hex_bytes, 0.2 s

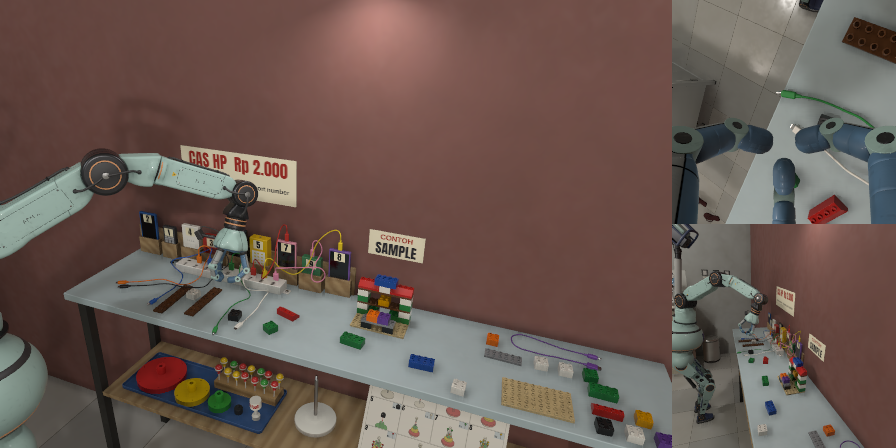R -291 689 1173, -18 92 -36, 42 40 81, 21, tips 0 -18 132, 16 9 133, -16 9 133. Base. Camera 829, 1 39 92, 100 -4 0

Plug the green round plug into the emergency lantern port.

800800800800800800DA38008008008008008008008008007ED795800
